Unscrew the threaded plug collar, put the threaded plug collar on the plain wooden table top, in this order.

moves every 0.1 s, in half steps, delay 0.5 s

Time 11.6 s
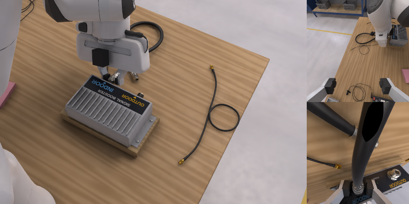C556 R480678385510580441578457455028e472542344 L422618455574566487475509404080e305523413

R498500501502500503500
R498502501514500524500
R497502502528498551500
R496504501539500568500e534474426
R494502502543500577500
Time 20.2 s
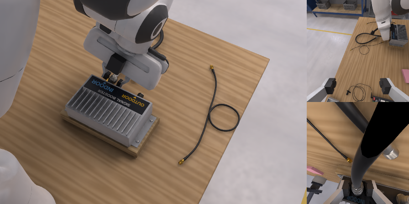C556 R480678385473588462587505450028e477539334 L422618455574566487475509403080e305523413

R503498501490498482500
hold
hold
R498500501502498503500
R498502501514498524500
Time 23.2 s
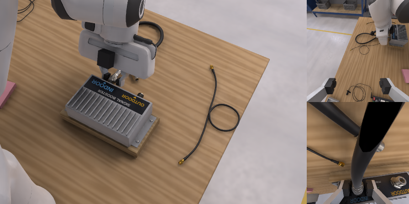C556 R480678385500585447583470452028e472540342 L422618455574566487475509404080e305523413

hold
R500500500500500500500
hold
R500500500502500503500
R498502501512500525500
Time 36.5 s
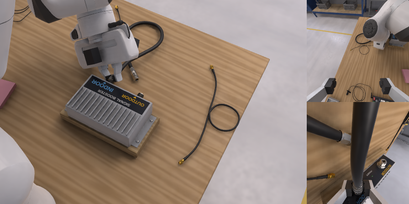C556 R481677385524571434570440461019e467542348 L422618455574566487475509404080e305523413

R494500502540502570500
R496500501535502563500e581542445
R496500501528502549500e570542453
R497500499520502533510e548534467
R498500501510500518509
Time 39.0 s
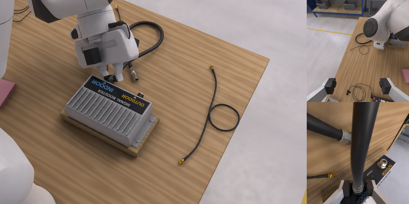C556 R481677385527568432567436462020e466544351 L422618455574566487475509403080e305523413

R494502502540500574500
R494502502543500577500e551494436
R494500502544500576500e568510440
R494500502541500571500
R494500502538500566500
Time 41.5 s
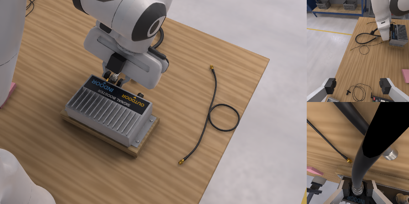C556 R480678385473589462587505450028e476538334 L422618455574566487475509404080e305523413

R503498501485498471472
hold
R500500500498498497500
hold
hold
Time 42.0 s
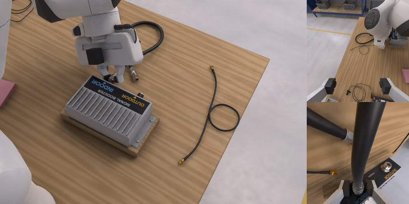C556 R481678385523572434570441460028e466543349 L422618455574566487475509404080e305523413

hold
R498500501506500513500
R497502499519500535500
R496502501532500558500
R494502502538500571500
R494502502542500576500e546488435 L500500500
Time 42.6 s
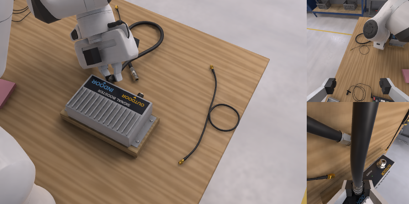C556 R481677385528568432566435462019e465544351 L422618455574566487475509403080e305523413

R494502502543500577500e562504439
R494500502542502576500
R494500502539502568500
R496500501535502559500
R496500501526502545500
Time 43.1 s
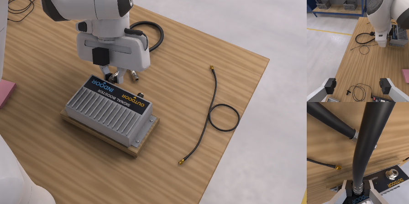C556 R480678385490588453586485452019e473538336 L422618455574566487475509403080e305523413

R496500501517500529500
R498500501
R497500499502502503500
hold
hold
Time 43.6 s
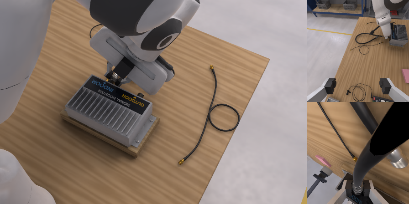C556 R479677386434574485572556460019e492546323 L422618455574566487475509403080e305523413

R497500499500500500510
R497500499500500500509
hold
hold
R503500501496500493500
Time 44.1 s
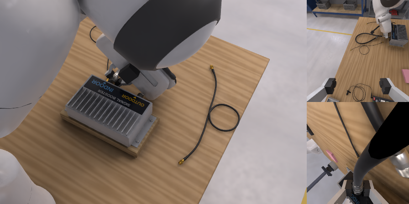C556 R479677386428569489567564463019e494548322 L422618455574566487475509404080e305523413

R504502499483500471500
R503502498469500446500
R502502499460500430500
R503500498457498423500e417468556
R502498499455498419500e431484554
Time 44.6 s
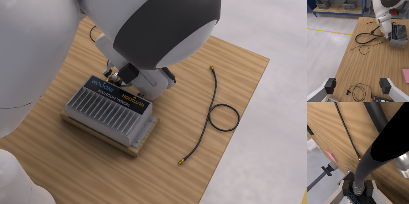C556 R479677386429570488568562462028e493547322 L422618455574566487475509403080e305523413

R502498499456498421500
R503498501460496426500
R504498499462496434500
R504498499472498449500
R503498501482498466472
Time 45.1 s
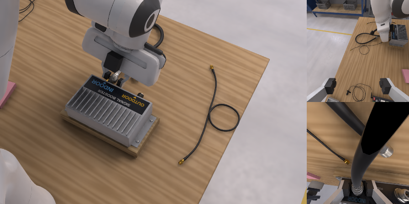C556 R480678385481589457586494450028e473538336 L422618455574566487475509404080e305523413

R501498502490498482500
L500500500
hold
R500502500501498504500
R498502501512498525500
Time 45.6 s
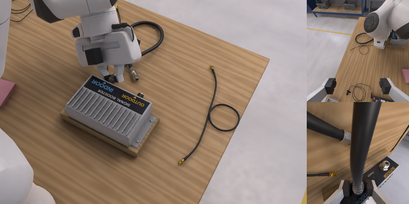C556 R481677385525570433568438461028e465543350 L422618455574566487475509403080e305523413

R496504501528500551500
R496504501538500566500
R494504502542500576500 L500500500
R494502502543500577500e555498439
R494502502544500576500
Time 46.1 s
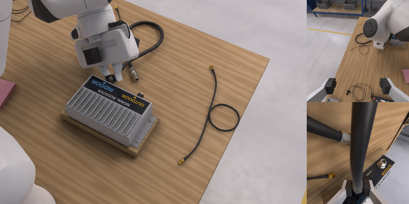C556 R481677385522573435571443460019e466542349 L422618455574566487475509404080e305523413

R494502502541500571500
R494500502537500565500
R497500502529502550500
R497500502521502534510
R498500501512502518509
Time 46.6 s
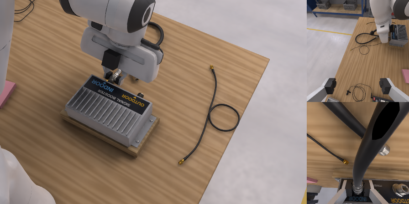C556 R480678386461587469585521452019e479539332 L422618455574566487475509403080e305523413

hold
hold
R498500501499500498500
R500502500488500479500
R502502499474500455500
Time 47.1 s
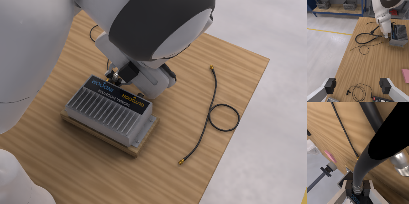C556 R479677386428569488567564463029e494547322 L422618455574566487475509404080e305523413

R503500498463498435500
R503500498457498425500e416464554
R502500499456498421500e426478555
R503500498455498419500e438494559
R504498499457498423500
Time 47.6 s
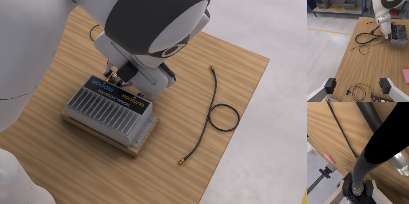C556 R479678386440578482576548457028e487543326 L422618455574566487475509403080e305523413

R506496501462498429500
R504496499469496444500
R502498499478496460472
R501500502486498476500
R501500502
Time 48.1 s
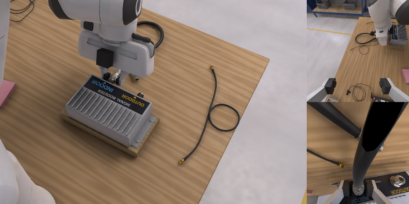C556 R480678385501584446582468453028e469539342 L422618455574566487475509403080e305523413

hold
hold
R498502501508498516500
R497502502522498540500
R496502501534500561500
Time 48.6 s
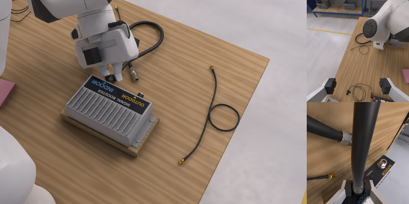C556 R481677385527568432566436462019e465544352 L422618455574566487475509403080e305523413

R494502502542500573500
R495502503544500576500e549490438
R495502503543502577500
R496500505542502573500
R497500507538500566500
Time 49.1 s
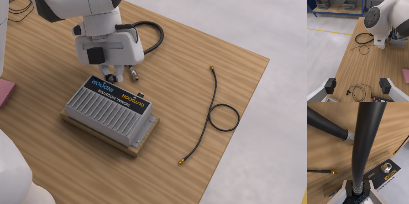C556 R481678385506583444581463455019e468539343 L422618455574566487475509403080e305523413

R499500506533500555500
R498500504525502544500
R499500503515502526500
R499500503505502511500
hold
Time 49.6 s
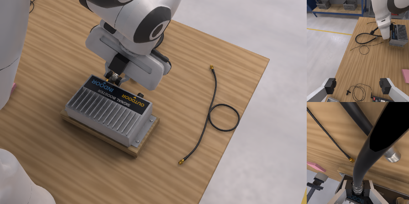C556 R480678386445581479579543456019e485542328 L422618455574566487475509403080e305523413

R499500498500500500500
hold
R500500500498500497500
R503502505493500486500
R506502508487498477500
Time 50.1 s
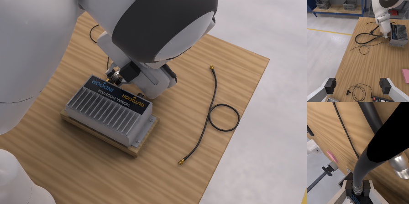C556 R480677387428568489567564462019e493547323 L422618455574566487475509404080e305523413

R506500508484498472500
R507502507483496468500
R511506505485492467500
R512510499484488470500
R512514497485486471500
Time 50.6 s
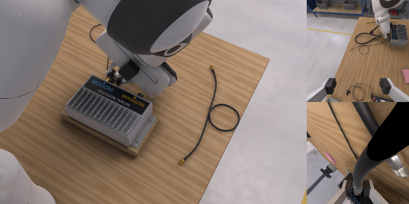C556 R480678388435574485572555459019e490545326 L422618455574566487475509403080e305523413

R511518498487484470500
R511520498489484469500
R509520496491488472500e490506524
R507520496493490478500
R503516498494494485500
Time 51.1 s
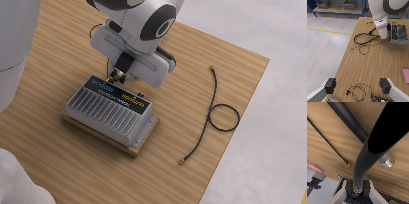C556 R483680388460586468587526459019e482542334 L422618455574566487475509403080e305523413

R500510500496496491500
R501508497
hold
hold
R500502500
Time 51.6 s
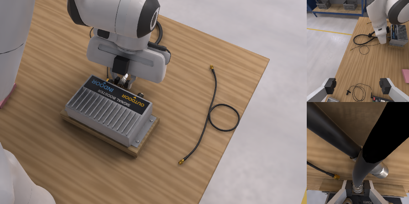C556 R485685388483589458594502466019e478543340 L422618455574566487475509403080e305523413

hold
R500502500498500501511
hold
hold
hold
R501494502
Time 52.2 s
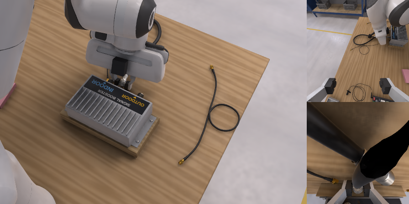C556 R485686387485589458594500467019e478544341 L422618455574566487475509403080e305523413

R503482508
R506464515500500500508
R507446522
R510430525500500500522
R509416528
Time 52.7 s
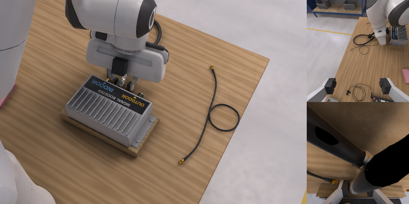C556 R485686387485589457594500467030e478544341 L422618455574566487475509403080e305523413

R510416525500500500522
R506430520
R505450514498502501506
R503466508
R502480503
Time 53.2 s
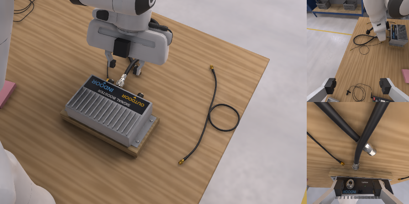C556 R487669393485589458594500467060e471537336 L422618455574566487475509404080e305523413

hold
R501498502
hold
hold
hold
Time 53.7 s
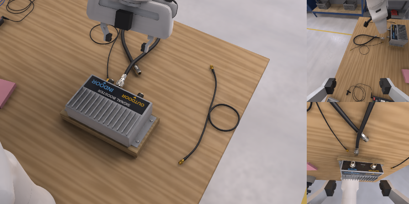C556 R488656397485589457594500467080e465532333 L422618455574566487475509403080e305523413

hold
hold
hold
hold
hold
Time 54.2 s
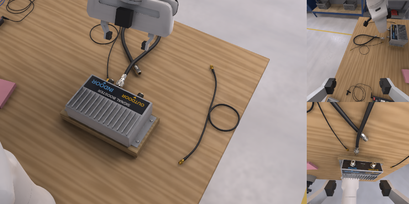C556 R489656397485589457594500466080e465533333 L422618455574566487475509403080e305523413

hold
hold
hold
hold
hold
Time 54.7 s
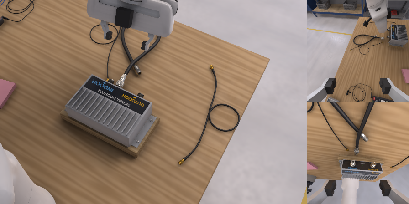C556 R489656397485589457594500466080e465533333 L422618455574566487475509403080e305523413

done
